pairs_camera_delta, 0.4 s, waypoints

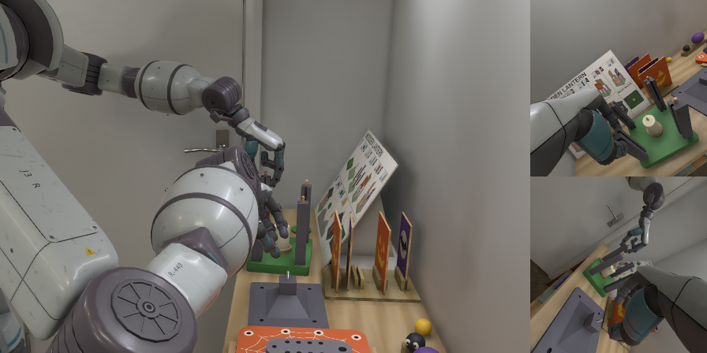R 19 132 1108, 43 82 38, 8 -46 89, 40, tips 21 28 153, 30 88 155, 5 88 155. L 2 9 1436, 1 96 29, -99 -2 11, 9, tips 22 -37 153, 24 -77 154, 9 -55 79. Base. Camera 1414, 2 -96 -27

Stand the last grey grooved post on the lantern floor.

R: position x=+0 y=+0 z=+0 rotation rx=+0.1 ry=-0.1 rz=-0.1 grip=-1 index index_x=+0 index_y=+0 index_z=+0 middle middle_x=+0 middle_y=-1 middle_z=+0 | L: position x=+0 y=+7 z=+2 grip=-9 thumb thumb_x=+2 thumb_y=-13 thumb_z=-3 index index_x=+1 index_y=+12 index_z=-3 middle middle_x=+0 middle_y=+0 middle_z=+0
